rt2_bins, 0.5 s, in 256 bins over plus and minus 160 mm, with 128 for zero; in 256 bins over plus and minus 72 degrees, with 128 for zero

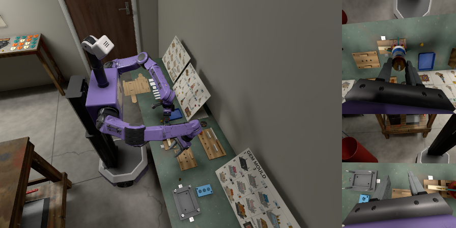R 431 -404 205, -53 -19 -82, -33 94 0, 49. L 425 -159 228, 0 0 -100, 13 99 0, 36. Base. Camera 296 -880 1171, 13 61 -78, 99 -16 4

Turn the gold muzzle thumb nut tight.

0 128 128 128 128 128 128 123 128 128 128 128 128 131 254 128 128 128
